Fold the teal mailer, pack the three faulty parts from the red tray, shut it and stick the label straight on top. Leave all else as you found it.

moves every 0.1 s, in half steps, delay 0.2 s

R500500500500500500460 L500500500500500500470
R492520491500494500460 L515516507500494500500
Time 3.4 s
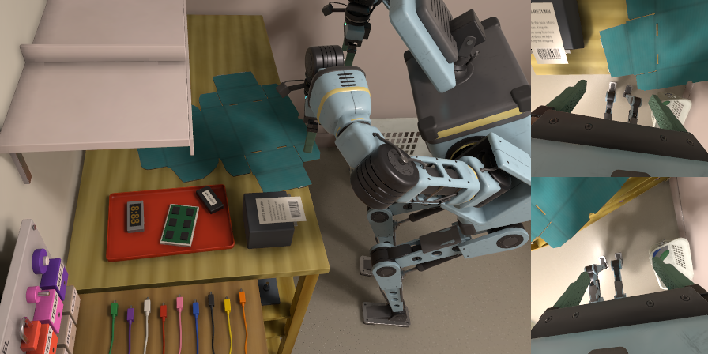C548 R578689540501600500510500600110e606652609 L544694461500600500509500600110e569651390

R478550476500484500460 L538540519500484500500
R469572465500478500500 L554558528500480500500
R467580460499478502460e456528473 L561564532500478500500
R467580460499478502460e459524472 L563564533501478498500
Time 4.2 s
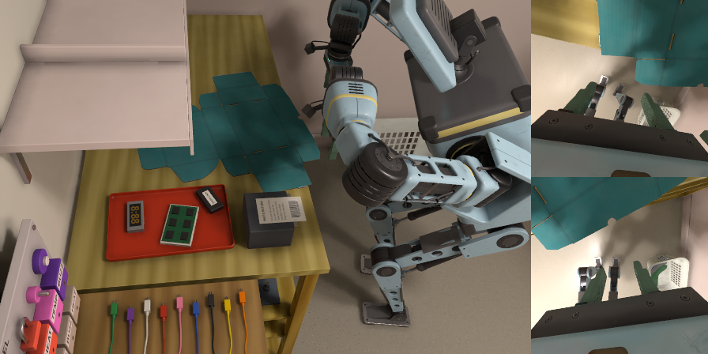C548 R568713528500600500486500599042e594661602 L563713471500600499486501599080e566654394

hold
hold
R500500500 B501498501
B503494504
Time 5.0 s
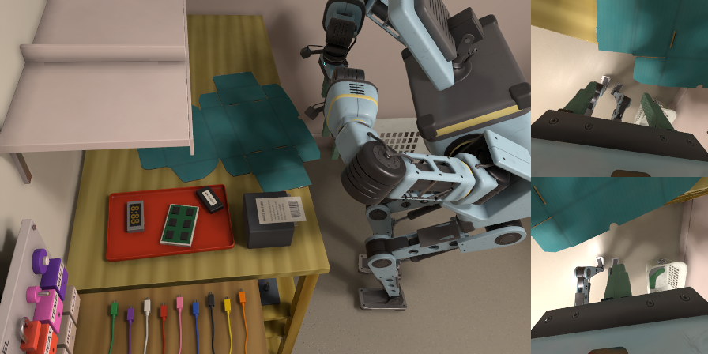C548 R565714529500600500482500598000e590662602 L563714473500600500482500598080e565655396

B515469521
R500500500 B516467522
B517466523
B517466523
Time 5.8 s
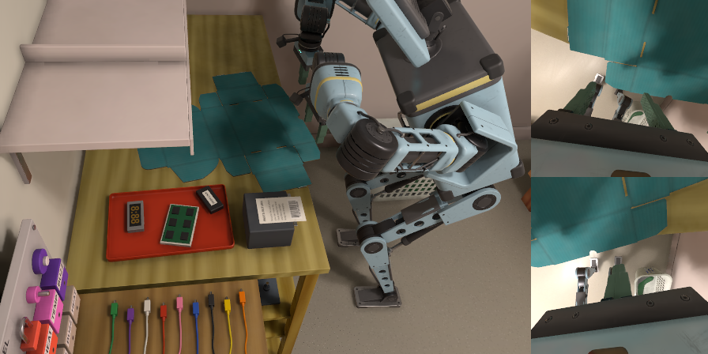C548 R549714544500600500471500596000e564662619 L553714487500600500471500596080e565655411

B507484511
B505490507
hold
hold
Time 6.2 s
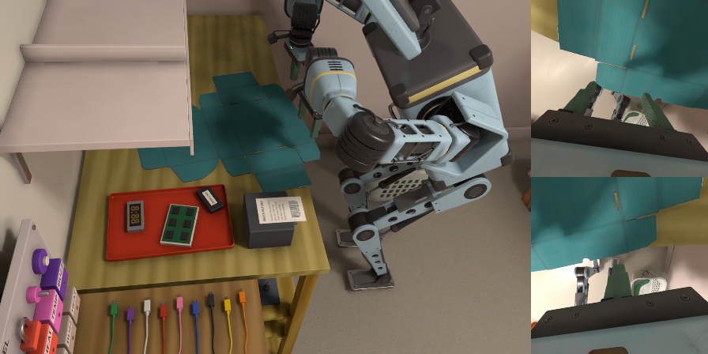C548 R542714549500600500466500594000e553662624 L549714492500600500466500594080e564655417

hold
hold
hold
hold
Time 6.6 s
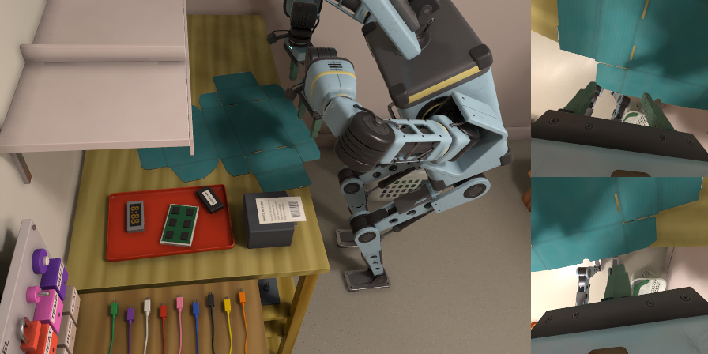C548 R542714548500600500466500594000e552662625 L549714492500600500466500594080e564655417

hold
R508508488498500506530 L472510516500510500500
R516516476496500511500 L440522535500520500500
R520520471496500513500 L424528545500524500500
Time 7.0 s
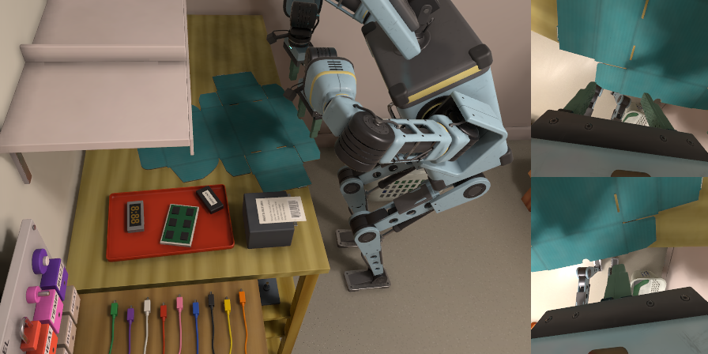C548 R542714548500600500466500594000e552662625 L548714493500600500467500594080e564655417

R520520471493500515500 L421528544500524500500
R521522467493500515500 L415532535499522502500e471526558
R523524468496500513500 L411538528501522503500e478524549
R522524465496500513500 L410540513501524503500
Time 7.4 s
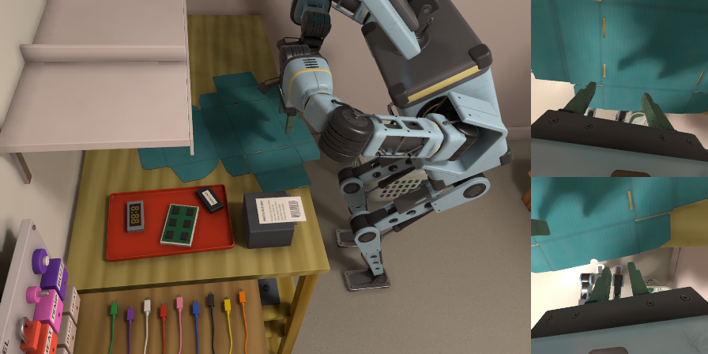C548 R546718542489599496466500594030e550663622 L531720502501600500484500599080e557660428

R522524465494502513500 L411544501500522500500
R524522466494500513500e485496463 L417540496499514502500
R523524469496500513500 L428538494
R519526473495500515500 L455532496
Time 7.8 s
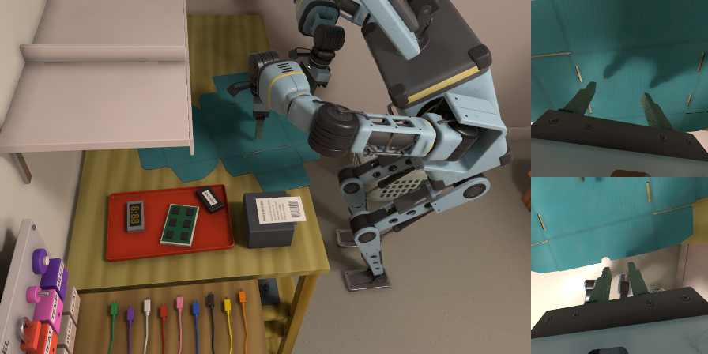C548 R551724534479598492467500594030e547664615 L512729504501600500499500600080e553667438

R516530476494500513500 L484526499
R511534487495500509500 L498522499
R506534496498500506500 L500522500
R500524500 L500524500
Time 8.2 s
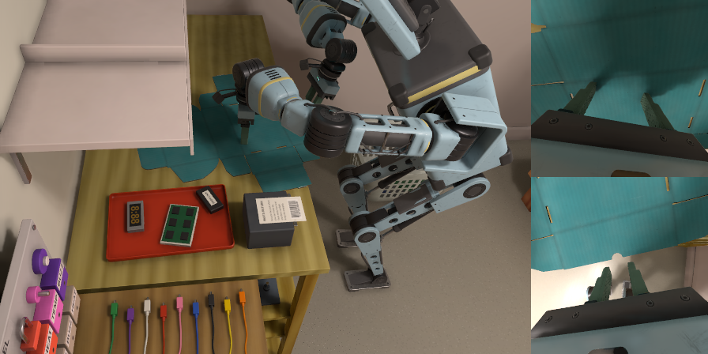C548 R555730529470595489466500594030e543664606 L505735503500600500500500600080e551672442

hold
hold
hold
hold
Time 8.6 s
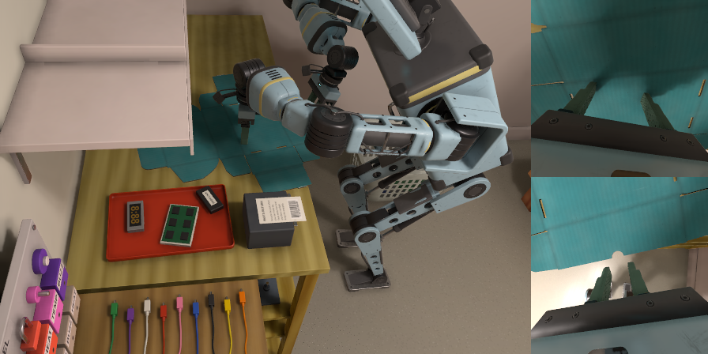C548 R556734529468594489466500594030e542668604 L505735503499600500500500600080e551672442

R498500499
R494510498
R489530496
R483540494500500500500
R481536494
R481522494
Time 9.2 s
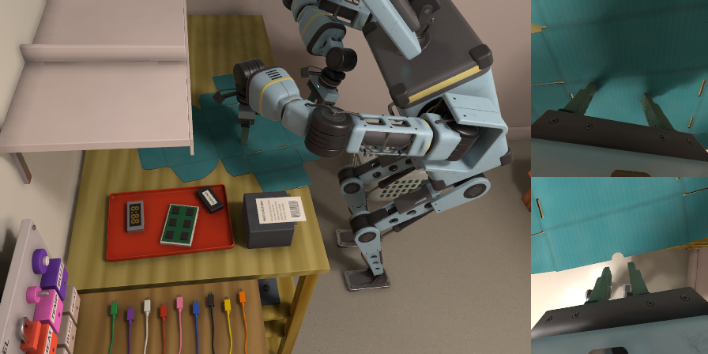C548 R555735528468594489466500594030e542670604 L505735503499600500500500600080e551672442

R485506495
R487488496
R489472496499500502500
R485462495498500508500e504468501
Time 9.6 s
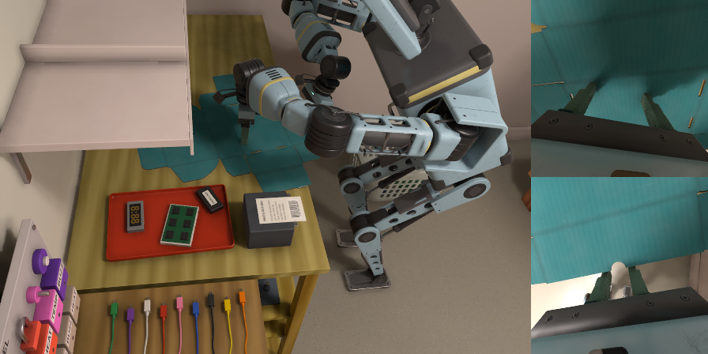C548 R551741527468594489466500594030e541673603 L505735503500600500500500600080e551672442

R477456493496500511500
R470452490493500515500
R460452487493500516500
R456452486493500516500
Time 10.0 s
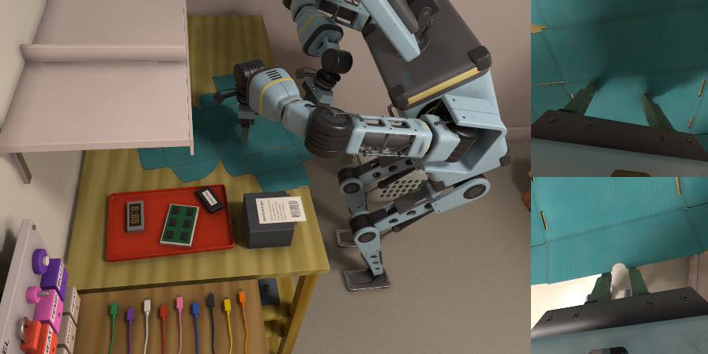C548 R550734526464593488466500594030e542668604 L505735503499600500500500600080e551673442

R454452485489498515500
R451458484486494512500
R445472482484492510500
R439490480480490508500e508516539
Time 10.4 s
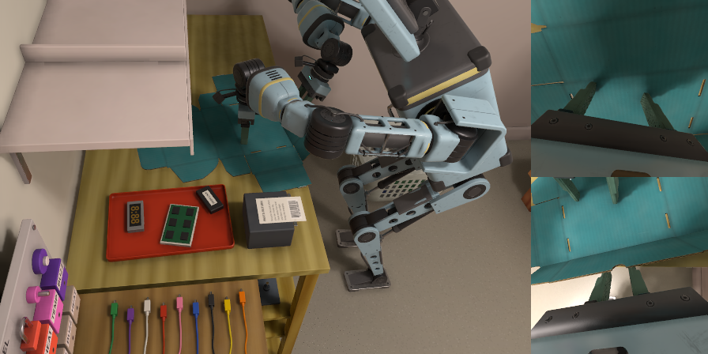C548 R542724523454587481466502594030e544664606 L505735503499600500500500600080e551673442

R437508480477486507500
R443518481474484508500
R454528487476484509500
R465526491480486508500
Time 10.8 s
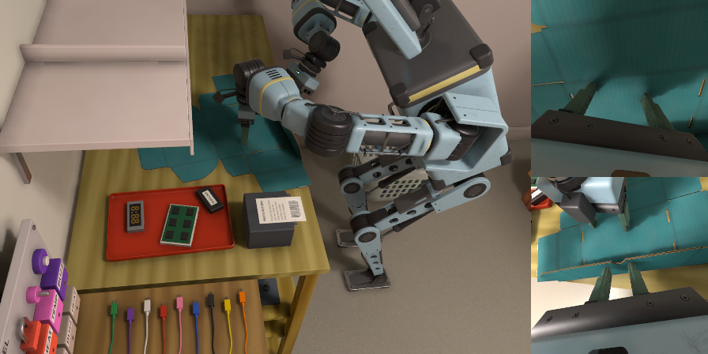C548 R530721519451580466458513590030e546667614 L505735503499600500500500600080e551672442

R475518494485490506500
R482512496
R484510497497498501500
R487508496
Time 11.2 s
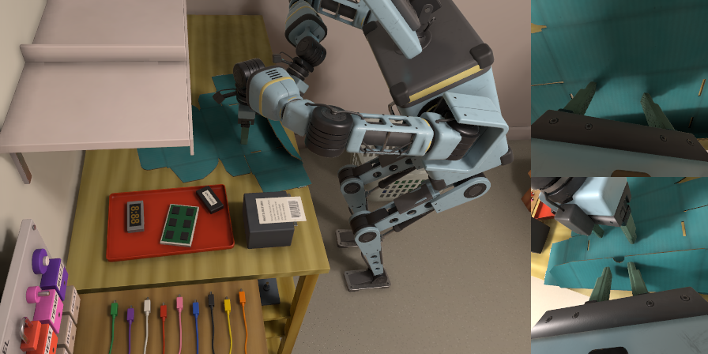C548 R524725517451571449448523582030e548676622 L504735503499600500500500600080e551672442

hold
R496498499502502492500
R510480503511504478500
R527468509519506466500
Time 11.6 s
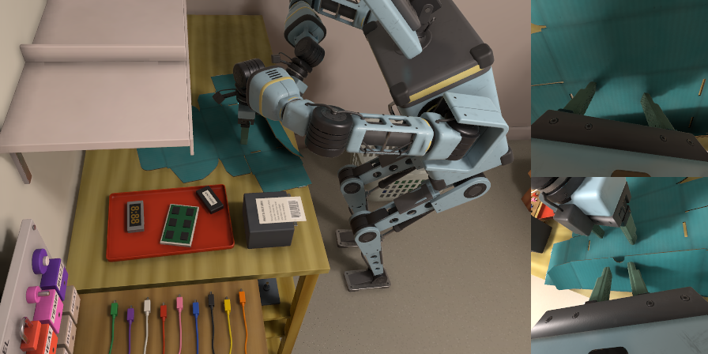C548 R524725517452571448448524582029e548677622 L504735503499600500500500600080e551672442

R544460514524506459500
R551460529524506464500e507438492 L502524501501502498500
R553462551519502473500
R543470575516502478470
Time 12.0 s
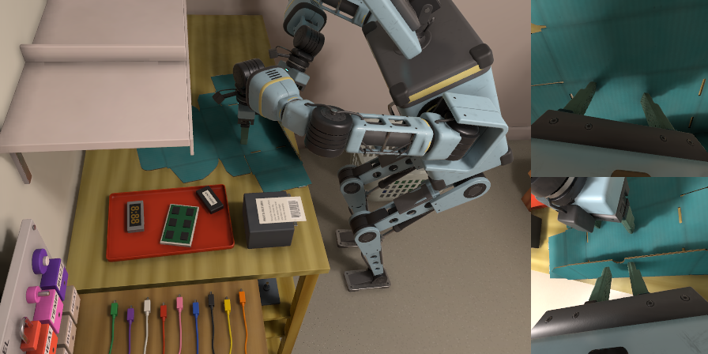C548 R529719519468586460457524587030e548667618 L504735503499600500500500600080e551672442

R528482593513502479500
R514494599513502479500
R504500598515500480500e542510560
R501502574511500485500e533502540
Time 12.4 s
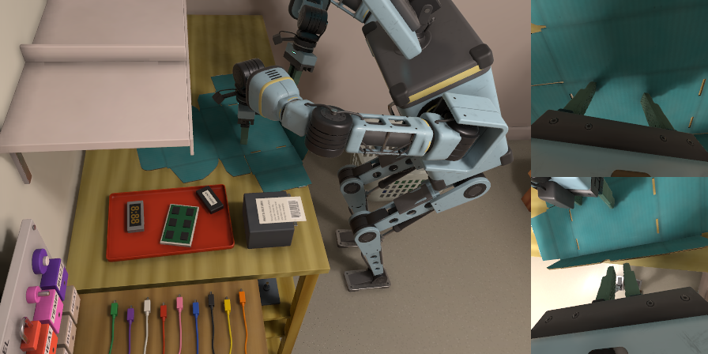C548 R538713534483594472462520590008e554661627 L504735503499600500500500600080e551672443

R501502536505500491500e517498518
Re503500503
hold
hold
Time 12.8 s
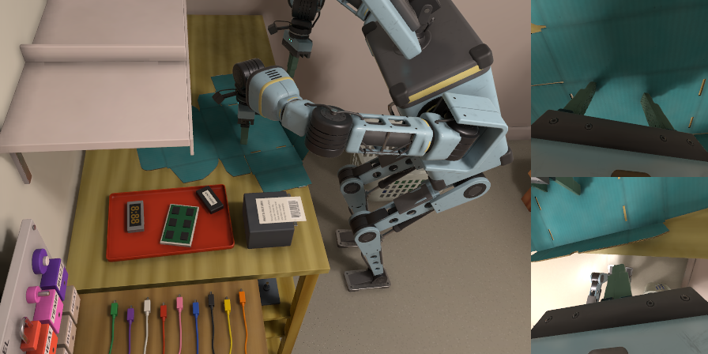C548 R539712549493597478464518592000e561662636 L504735503499600500500500600080e551672442

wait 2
R496504499
hold
R496502501
hold
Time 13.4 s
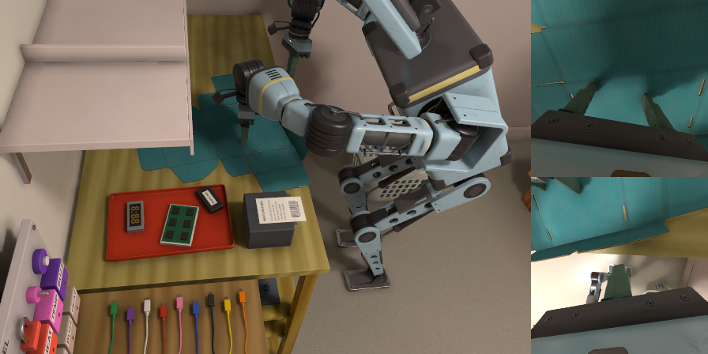C548 R539713549493597479464518592000e561663636 L504735503499600500500500600080e551672443

hold
R491514533
R483528564
R475542572
R467552557502498501500
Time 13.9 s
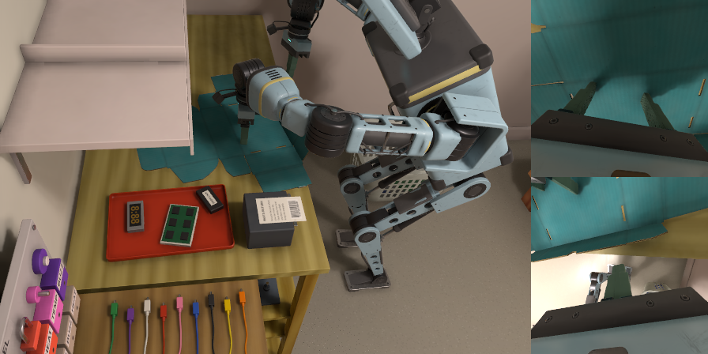C548 R538714551493597479464518592000e562664638 L504735503499600500500500600080e551672443

R458562524
R454566498e482518486
R453554489
R450534492500500500500
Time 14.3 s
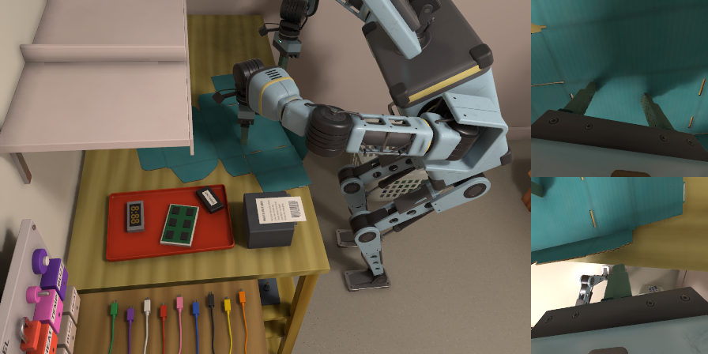C548 R532724563493597479464517592000e567671645 L504735503499600500500500600080e551672443

R450516492
R451506488498500499500
R454502481492500498500
R459502472491498495500
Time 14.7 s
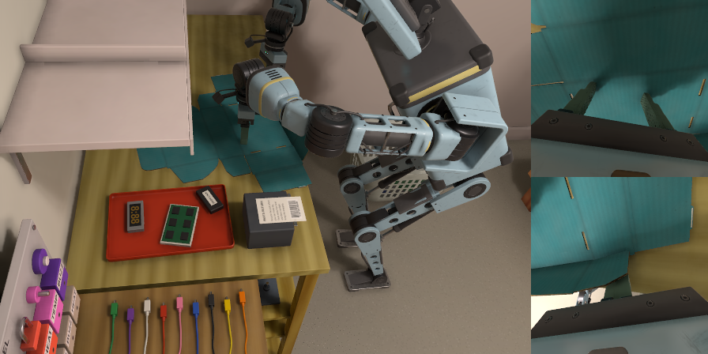C548 R522732561493597479464517591000e562674640 L504735503499600500500500600080e551672443

R465500465491498489500
R471500459493500483500
R481502454495500482500e465502453
R491502451495500482500e469500454
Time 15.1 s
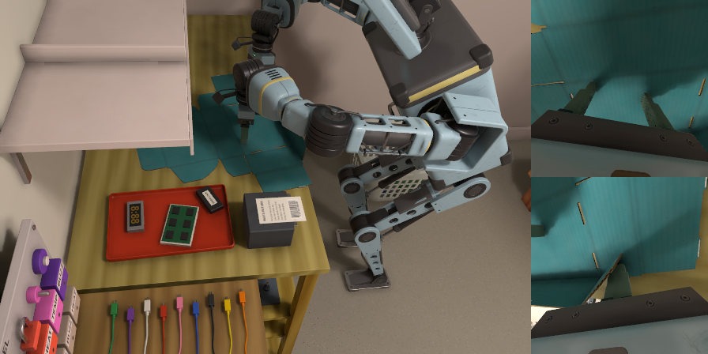C548 R513732555498596473463524590000e556675634 L504735503499600500500500600080e551672443

R501502452494500479500e475504460
R510502455494500479500e478504463
R520502458498500487500e484502472
R528502461501500492500
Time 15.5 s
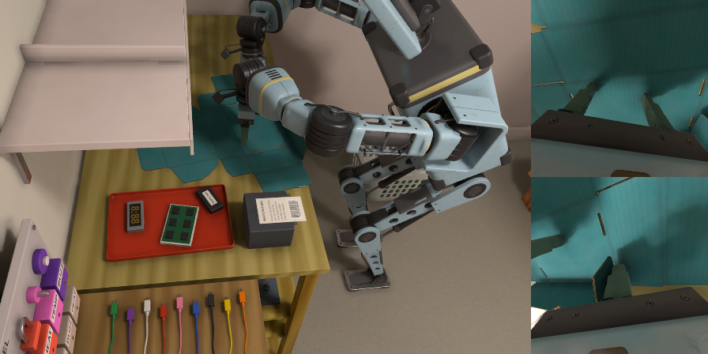C548 R511732546510595470467531589000e550676624 L504735503499600500500500600080e551672443

R533502469
R537502478
R523502488
R503496497
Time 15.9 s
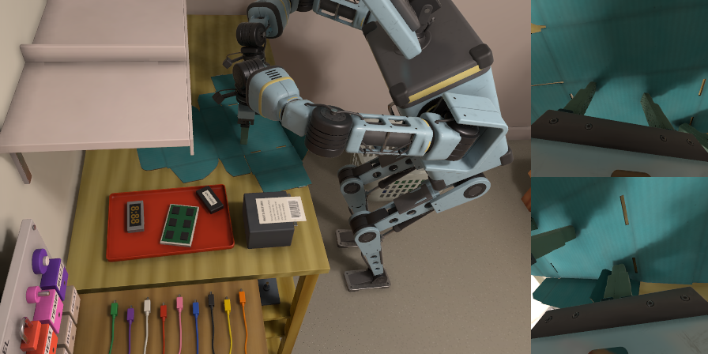C548 R517732537520593469470535589000e547676619 L504735503499600500500500600080e551672443

R480470508
R460440519501500498500
R450424530504500501500
R446428535509500505540
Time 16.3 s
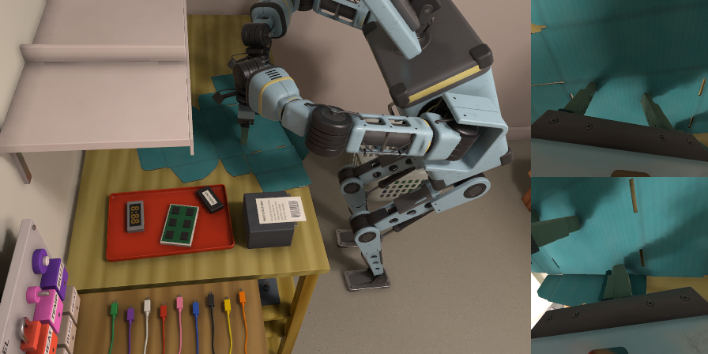C548 R519730536519593469470536589000e547675620 L504735503499600500500500600080e551672443

R432452541512500508500e498464480
R417484540511498510500
R408520531513498511500
R403544519514500509500
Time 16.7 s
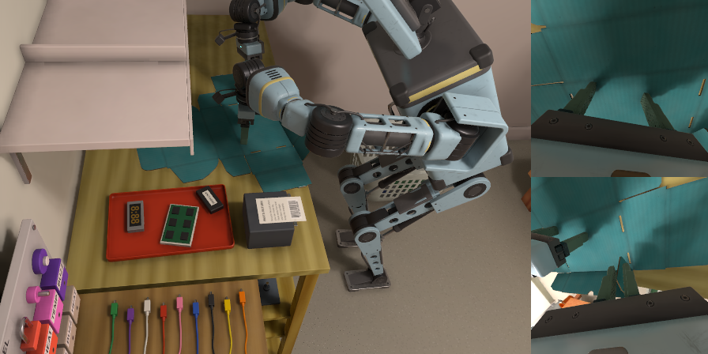C548 R507715544516595474469530590020e547668617 L504735503499600500500500600080e551672443

R405554503514500509500
R410556492513500511500
R420562487513500511500
R435562487513500511500
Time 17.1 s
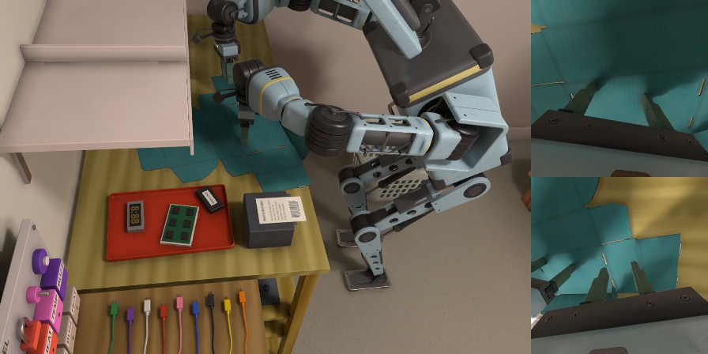C548 R487722548510598483467519592040e542670605 L504735503499600500500500600080e551672443

R461550491
R486532498503500505500
R496524501
R498520499
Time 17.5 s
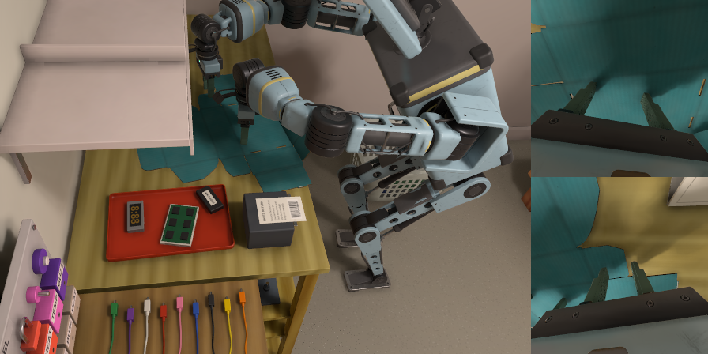C548 R474732546504600491466510593040e538676589 L504735503499600500500500600080e551672443

hold
hold
R497508491
R497504482
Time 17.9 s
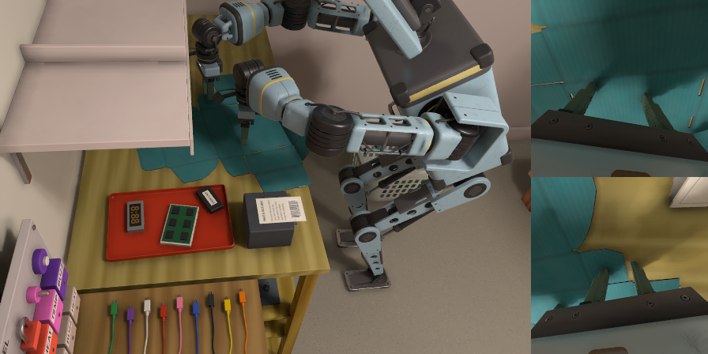C548 R474735546502600492466508594040e538677589 L504735503499600500500500600080e551672443

R499502477
R502502482
R502498488498500499500
R502494488
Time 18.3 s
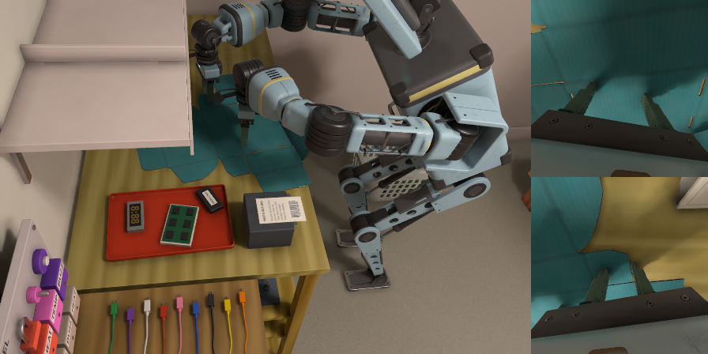C548 R474735543503600493466508594041e538677587 L504735503499600500500500600080e551672443

R502486488
R502480486
R504474482
R505472478
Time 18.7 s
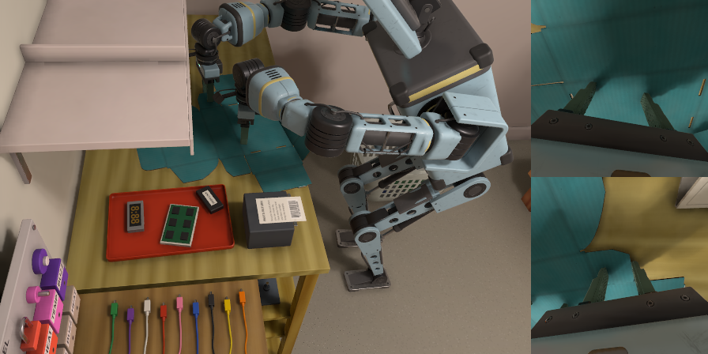C548 R474734543502600493466508594042e538676587 L504735503500600500500500600080e551672443

R507470473492498498500
R511470468489498494500
R512472462484498493500
R515476454478500491500
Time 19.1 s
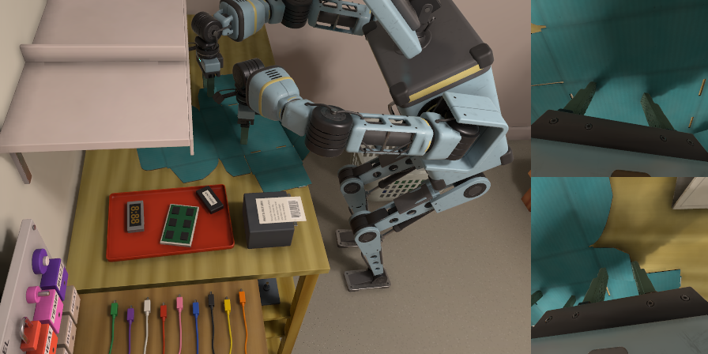C548 R474727541502600492466508594043e538673586 L504735503499600500500500600080e551672443

R518488445470500488500
R520504437466498487500
R522524433466498487500
R522542433471498486500e497532501
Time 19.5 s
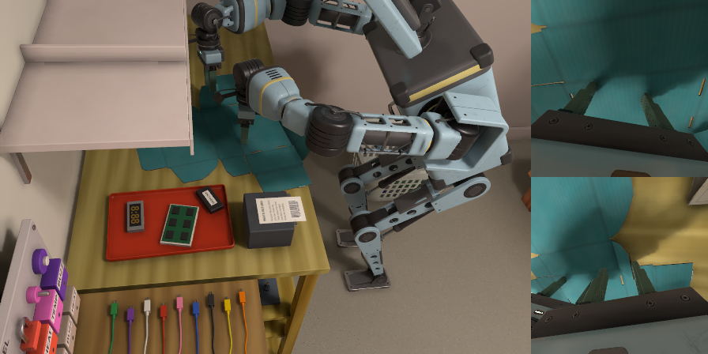C548 R477719535507597479467522592042e539671585 L504735503499600500500500600080e551672443

R519564441482498490500e498536499
R512578456
R508550463
R509532473
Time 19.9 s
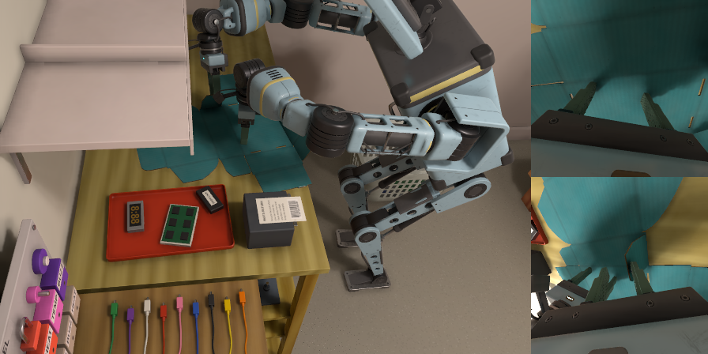C548 R482721522514592462469540586040e538675585 L504735503499600500500500600080e551672443

R505524485
R499508496
R498484508
R503468516
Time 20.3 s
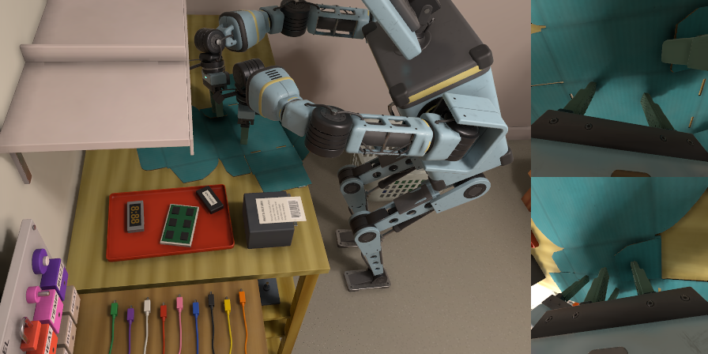C548 R484729516515591461469542585040e538680583 L504735503499600500500500600080e551672443

R517470520
R531480521 L504520501
R537492521 L504504501
R541500517500500500540 L507484498
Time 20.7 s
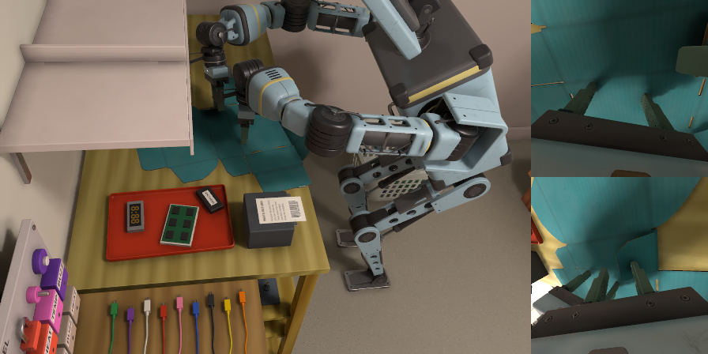C548 R486724519514591461469542585040e538677588 L504735503499600500500500600080e551672443

R534508511506502508500 L524464485504496501500
R526510504513502517500 L543452470505492504460
R523510499517502520500 L555450461504490506460
R523514499517502520500 L557450460504490506460
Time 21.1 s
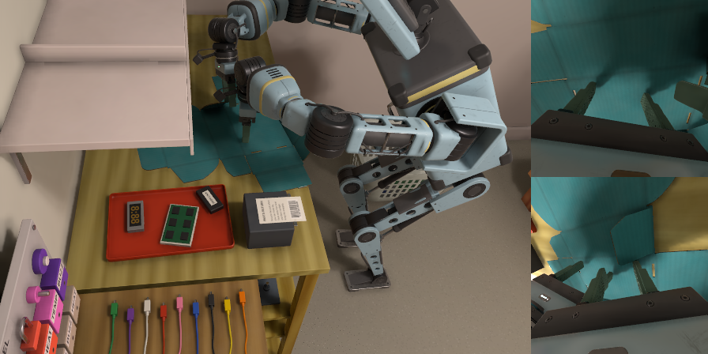C548 R494724523512592462468540586054e540676600 L507731502499600501499499600080e552670439

R522516503517504520500 L564450460505490504460
R523518501517504520500 L569450462503490503460e538464435
R520518498517504520500 L577454464503490503464e540464442
R516520497517502520500 L584458468503490503500e542472442
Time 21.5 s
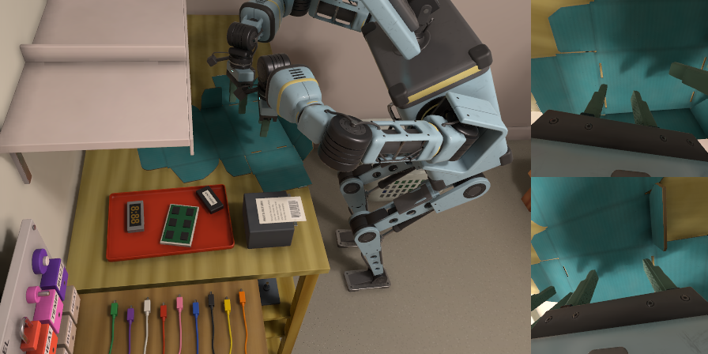C548 R499727523496596474465523591080e541671603 L519720493495600504492495600036e558664423

R510522495518502521500 L590466477505490504500e542476448
R504524495517502518500e498480474 L593474486505490504500
R502524494509502511500e497492482 L595484499504490501500
R502524494 L596496510504490501500
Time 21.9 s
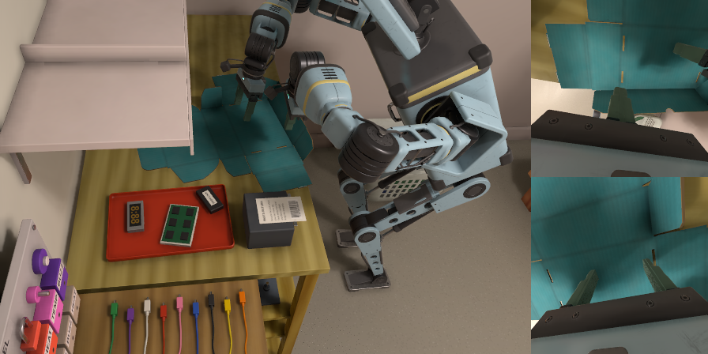C548 R502731522481597487465506593080e541668601 L537711487490599507485492598000e568657410

R501524496 L585516511503490503500
R501526496 L565534507505490504500
L522556497505490504500
R501526496 L484572491505490504500
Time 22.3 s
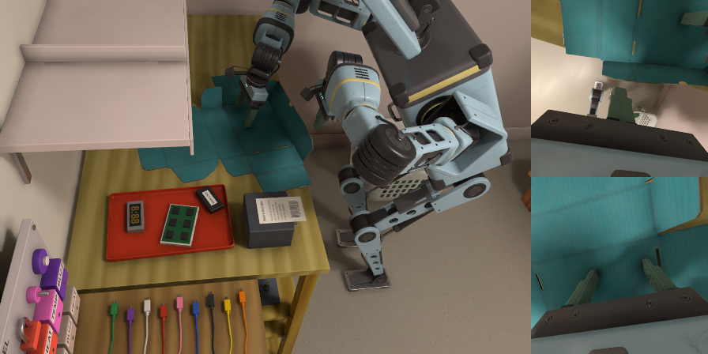C548 R503734521475596490466500594080e541667598 L557710488486599509478488597000e572653406

L468578489503490503500e492542487
L464572486503490503500e495540488
L460554481e502532486
L457534476502498501500
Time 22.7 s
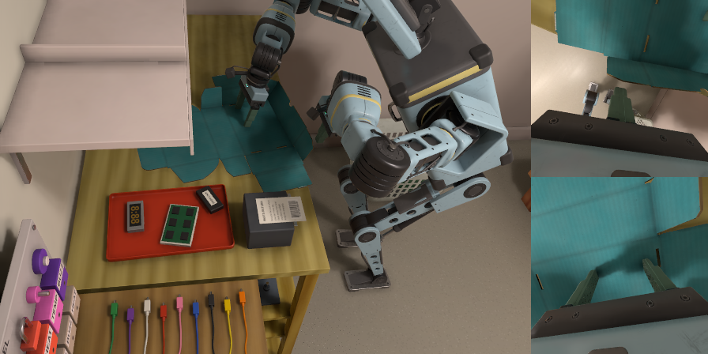C548 R503735521475596490466500594080e541667598 L558722487483598511471484595000e571661404

L456516475502500501500
L453504476504500501500
L451502484508502502500
L449502494510502503500
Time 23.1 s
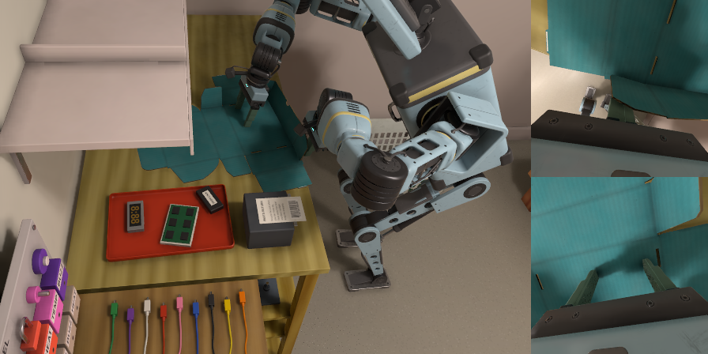C548 R503735521475596490466500594080e541667598 L549732482481597512468483593000e572667401

L450500505513500498500
L451500514515500492500
L455500523516500489500e489506509
L460500531516500489500
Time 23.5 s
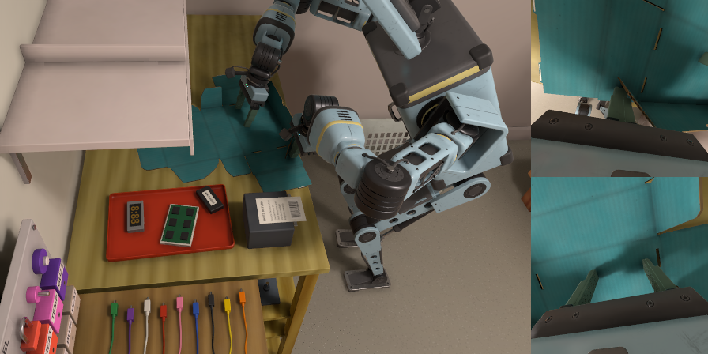C548 R503735521475596490466501594080e541667598 L539732481481596519469476592000e574670398

L469502538518500489500
L478504543516500489500
L488502544512500489500
L495500547507500492500
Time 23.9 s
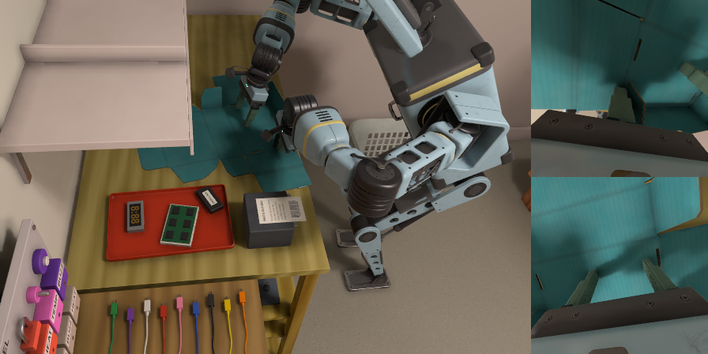C548 R503735521475596490466500594080e541666598 L531732487489594531467467588000e571673401

L506500546
L514502542
L509502524
L501496504
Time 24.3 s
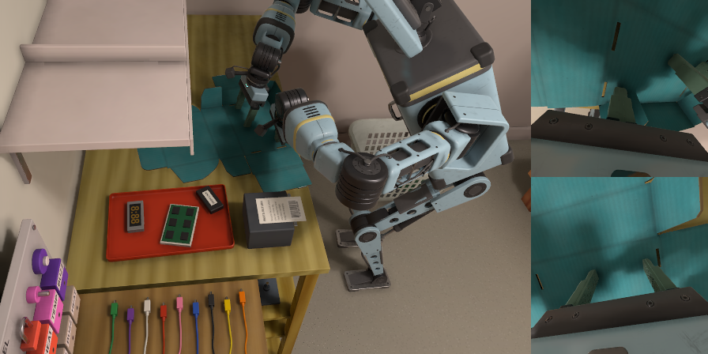C548 R503735521475596490466500594080e541666598 L530732497495593536465464587000e565674408

L490470480
L481442460e521468475
L480424445496500499500
L481426437490500499540
